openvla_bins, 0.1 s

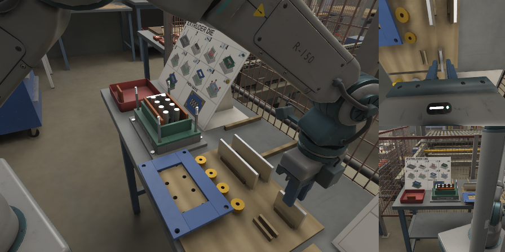R 207 138 443, -4 82 58, 88 -25 41, 21. Base. Camera 427, 3 -82 -57

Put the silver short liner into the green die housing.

127 131 129 128 128 128 49 128 128 128
